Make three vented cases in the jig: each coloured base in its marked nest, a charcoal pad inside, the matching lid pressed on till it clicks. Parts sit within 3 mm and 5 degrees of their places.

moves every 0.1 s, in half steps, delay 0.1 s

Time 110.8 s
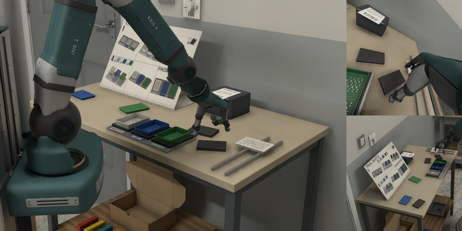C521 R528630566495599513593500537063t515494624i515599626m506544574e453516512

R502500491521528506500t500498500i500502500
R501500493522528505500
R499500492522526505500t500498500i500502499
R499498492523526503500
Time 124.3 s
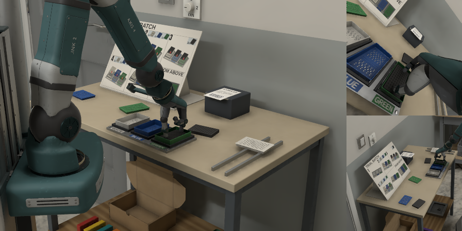C521 R501637579499600501569500573032t515514625i515579625m506543575e447515514

R500480500
R500480500
R500488500
hold
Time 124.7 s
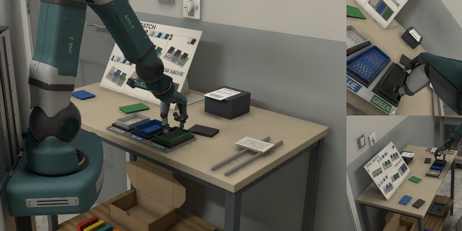C521 R501633579499600501569500573032t515514625i515580625m506543575e445514512

R500498500
hold
hold
hold
R490488510501496498500t500499500
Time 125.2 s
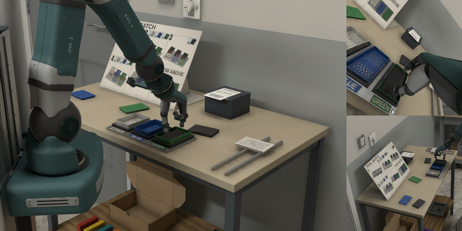C521 R501632579499600501569500573032t515514625i515580625m506543575e444514511

R474478520502488497500t500497500i500503500
R451482536503480492500
R435494550506472489500t500495500i500505500
R423500559509468489500
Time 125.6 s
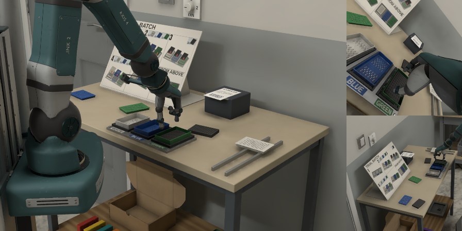C521 R495629583502600502562497578035t515512625i514582625m506543575e441514510

R418502562509468489500t500495500i500505500
R412502566510466490500t500496500
R410502569509466492500t500494500i500505500
R410500569508468493500t500496500
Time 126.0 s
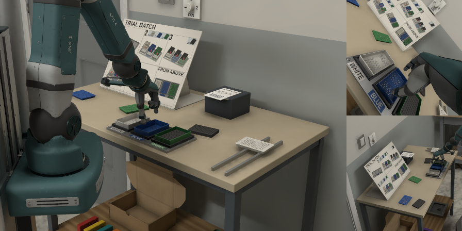C521 R477629598510599511538486591044t515507625i514587625m506543575e440514514

R408500568508468493500t500495500i501505500
R408502568508468493500
R408502568508470496500t500495500i500505500
R408500568508472496500
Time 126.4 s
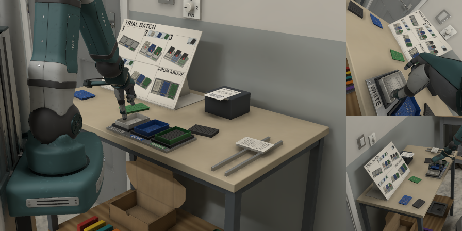C521 R462629610512598517518481597051t515502625i515592625m506543575e439515519

R408500568507472495500t500495500i500505500
R408502568505474497500t500496500
R408502568505476497500t500495500i500504500
R408500568504476495500
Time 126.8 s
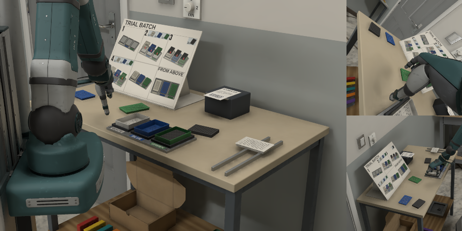C521 R444629625512596524497476597060t515496625i515598625m506543575e436518528

R411500567501476496500t500497500i500503500
R411500567499478494500
R411500567498478496500t500498499i500502499
R409500566495478493500
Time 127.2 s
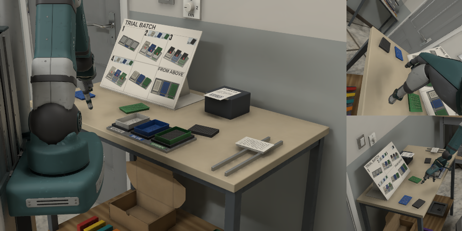C521 R423629642511596526477477595065t515492624i515600625m506543575e430523541

R410500569492478494500t500498499i500504499
R410500569489478491500
R411502567486478489500t500498500
R415500565484478488500
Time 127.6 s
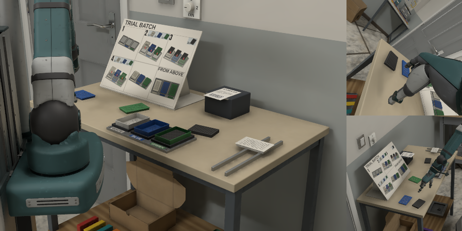C521 R407629655513597522463484592067t515490623i515602625m506543575e425529549

R422500560484478488500
R438500546490482490500
R458500528495488493500
R477498513
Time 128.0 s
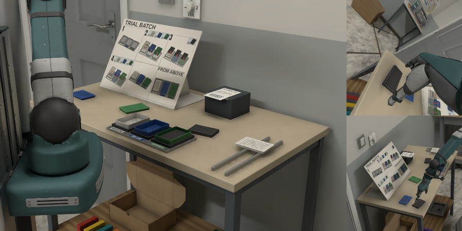C521 R392630667520597513448499586070t515489623i515603624m506543575e418540560

R491500505500498500500
hold
hold
hold
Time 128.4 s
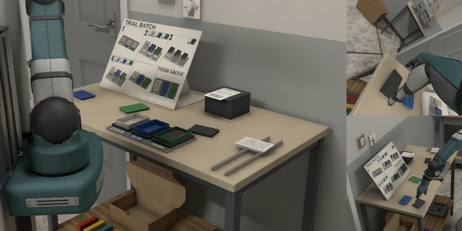C521 R389630669521597513446500584070t515489623i515603624m506543575e417542562

R498518499
R498538499
R500546500
R500542500
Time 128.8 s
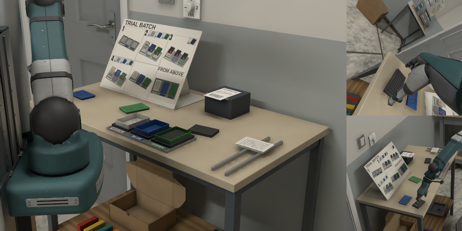C521 R388635669520597513446500584070t515489623i515603624m506543575e417543563

R500534500
R500526500
R500516500
R500504500
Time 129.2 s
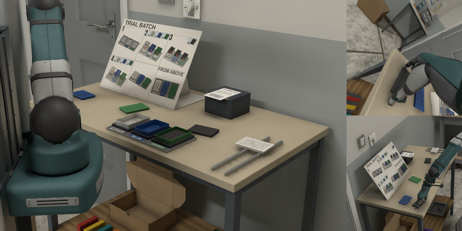C521 R388642669521597513446500584070t515489623i515603624m506543575e416547565

hold
Rt500508501i500495501
hold
Ri500495501
Rt500505500i500500499
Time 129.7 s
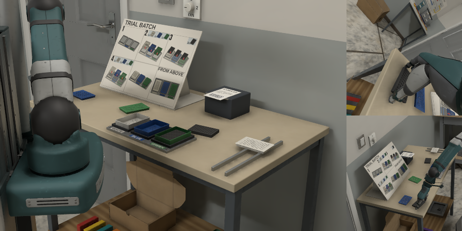C521 R388642669520597513446500584061t515495624i515598626m506543575e416547566

Rt500504501i500502500m500500499
Rt500508502i500498501m500500497
hold
Ri500495501m500500497
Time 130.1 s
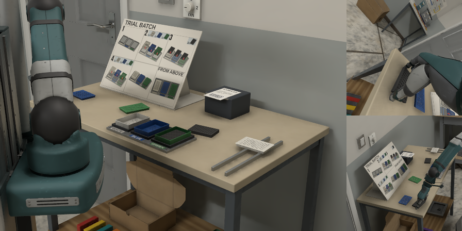C521 R388642669520597513446500584059t515497625i515598626m506543574e416547566

Rm500500497
Rm500500497
Rm500500497
Rm500500497
R501498498
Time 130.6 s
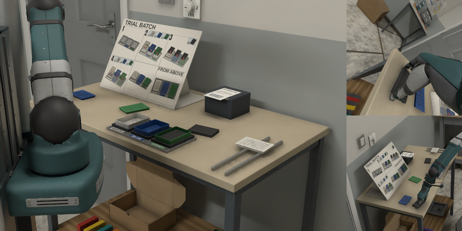C521 R388642669520597513446500584058t515497625i515596627m506544569e416547566

R501496498m500500497
R500496500
hold
R500496500m500501498
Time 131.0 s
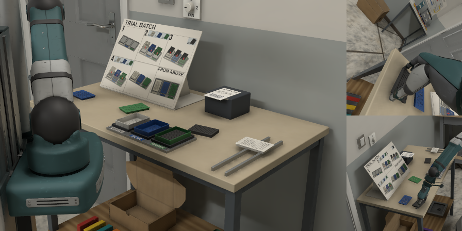C521 R388642669520597513446500584058t515497625i515596627m506544565e416546565

R500492500
R500474500
R502456497
R516442487502506504500
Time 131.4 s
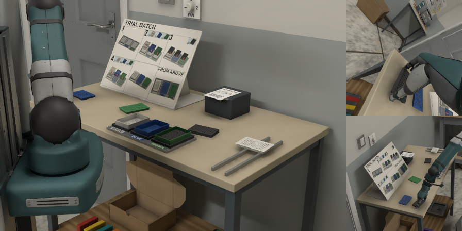C521 R388639669520597513446500584058t515497625i515596627m506545564e416545565

R531440476508512509500
R549456460512520514500
R565476450515524517500
R576486443518526519500
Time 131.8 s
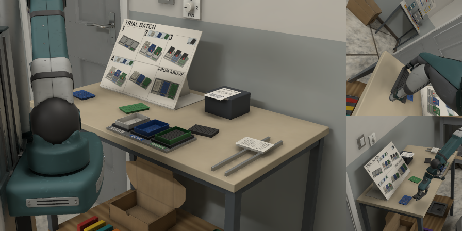C521 R394628664515597517454492588058t515497625i515596627m506545564e420535556

R582490438519526518500
R586492433515526517500
R590492431510526513500
R592494432506526512500
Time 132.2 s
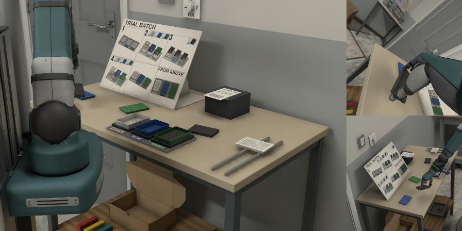C521 R411625651506596528474474593058t515497625i515596627m506545564e427525544

R592496432504526511500
R592500432501526511500
R592500432498528509500
R593500434495528509500
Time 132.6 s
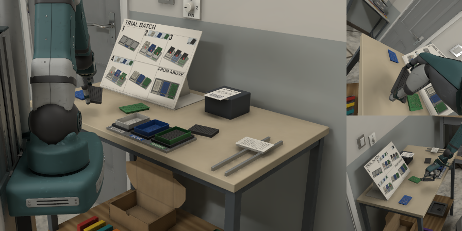C521 R430624636503595531496469595058t515497625i515595627m506545564e433519532

R593500434494530511500
R593500434493532512500
R593500434490532513500
R591500437489532511500
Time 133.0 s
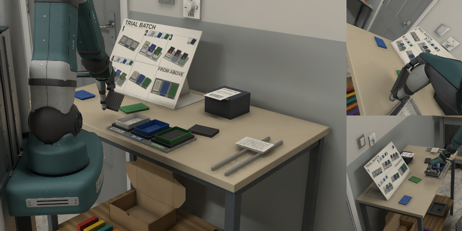C521 R448624621501596528520472594058t515497625i515595627m506545564e437516522

R587500441487532513500
R581500446486532514500
R577500448485532516500
R573500453485532516500
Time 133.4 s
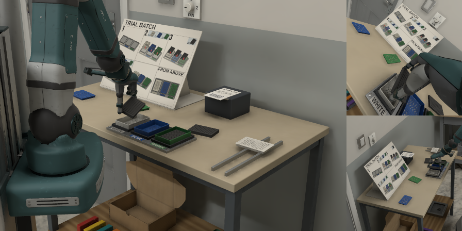C521 R467624607496598519547485587058t515497625i515595627m506545564e438514513

R568498457488530516500
R557500463490526513500
R544500471493520509500
R526500483495512506500
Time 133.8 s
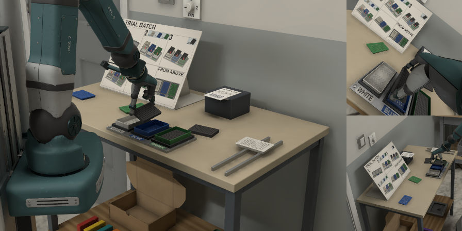C521 R478624599489598514564497577058t515497625i515596627m506545564e439513511

R513498493
hold
R504500498
hold
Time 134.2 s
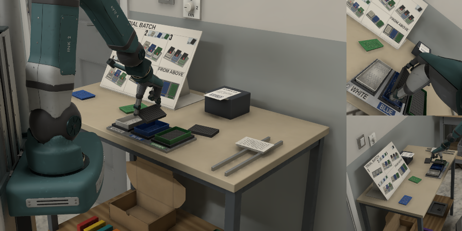C521 R481624597487598512568500573058t515497625i515596627m506545564e439513510

hold
R501500498500500500500
hold
R500502500
R502516501
R502532501500502500500
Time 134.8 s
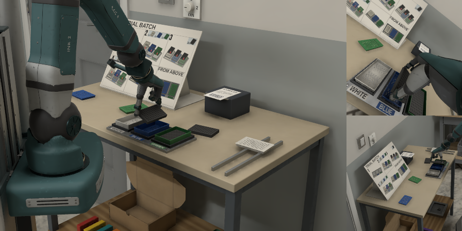C521 R481625597487598512568500573058t515497625i515596627m506545564e440514511

R501536498
R501532498
R500526500500500500500
R500520500
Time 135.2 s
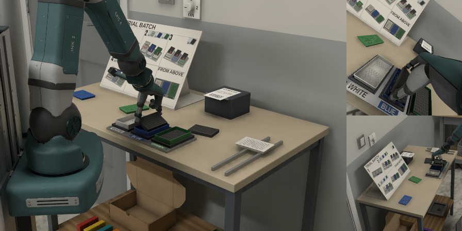C521 R481632597487598512568500573058t515497625i515596627m506545564e442515516

R500510500
hold
hold
Rt500505500i500498500
Rt500502500i500499500
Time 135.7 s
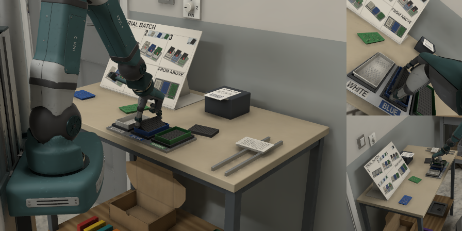C521 R481634597486598512568500573058t515497625i515596627m506545564e444515518

Rt500499500i500501500
Rt500498500i500504499
Rt500498500
hold
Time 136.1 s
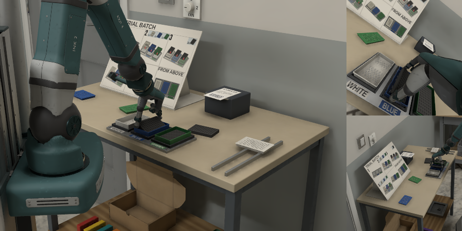C521 R481634597486598512568500573061t515494624i515596627m506545564e444515518

Rt500498499i500503499m500500502
Rt500497500i500505499m500499505
Ri500506498m500500506
Rt501498499i501506498m500500506
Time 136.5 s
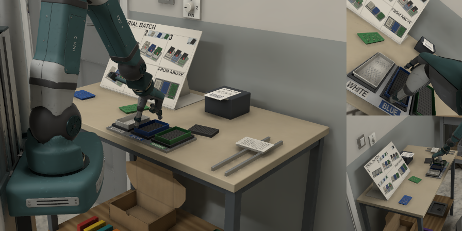C521 R481634597487598512568500573066t514491624i515599626m506544567e444515518

Rt501499500m500500506
Ri500503499
hold
hold
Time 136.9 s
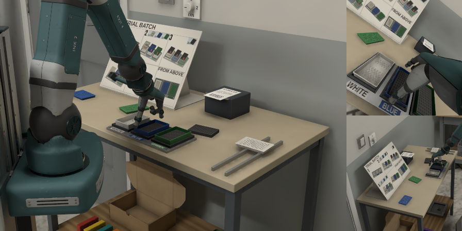C521 R481634597487598512568500573069t515490624i516603624m506544573e444515518

hold
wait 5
R500498500
hold
hold
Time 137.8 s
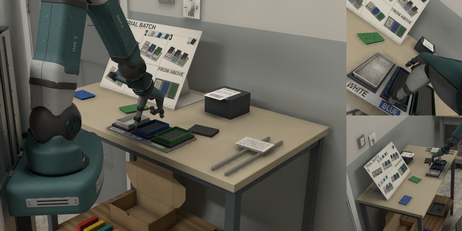C521 R481634597487598512568500573070t515489623i515604624m506544574e444515518

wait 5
R505500494498500499500
R510500487
R513500487498500496500
R511500489
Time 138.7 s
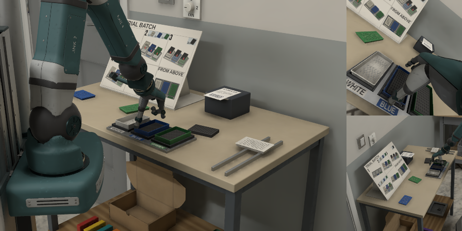C521 R483634595488599511568500573070t515489623i515604624m506544574e444515517

R506500492498500499500
hold
hold
Rt500509501i500491502
Rt500515501i500483502
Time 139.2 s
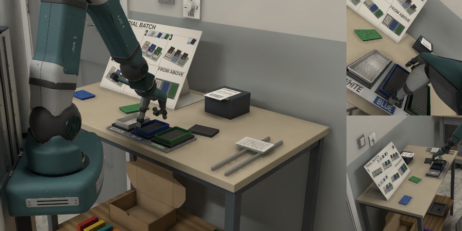C521 R484634594488599511568500573070t515489623i515604624m506544574e444515517

Ri500484501
Rt500511500i500489500
Rt500511500i500490500
Rt500505500i500497500
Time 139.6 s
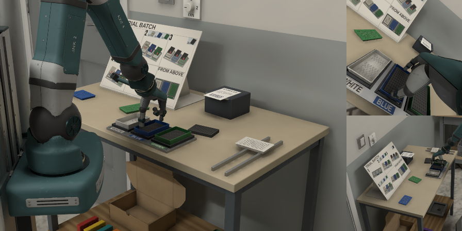C521 R484634594488599511568500573046t515504625i515587626m506544574e444515517

Rt500516499i501485499m500500498
Rt500503500i500497500m500500501
Rt500502500
hold
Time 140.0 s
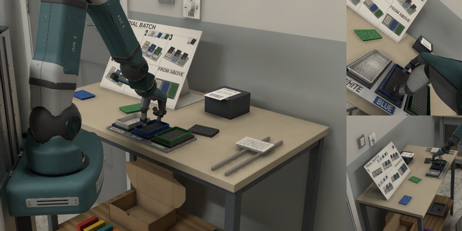C521 R484634594488599511568500573028t515517624i516575625m506544573e444515517

hold
hold
R500508500
R500516500
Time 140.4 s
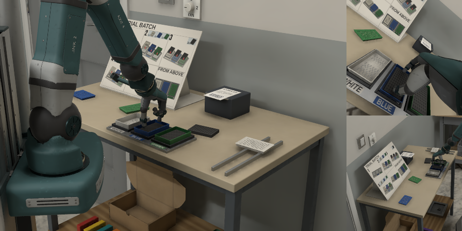C521 R484634594488599511568500573032t515514625i515579626m506544575e444515517

R500516500
R499510502500498500500
R498502503
R498502503
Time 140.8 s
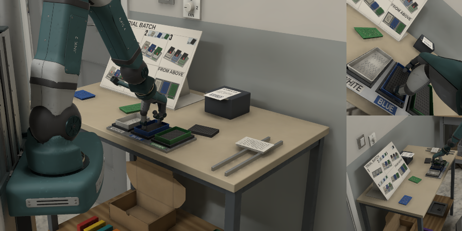C521 R484637594489599510568500574033t515514625i515579626m506544575e445516519

hold
R499502502t500501500
R499496502i500501499
R500488500
R500480500
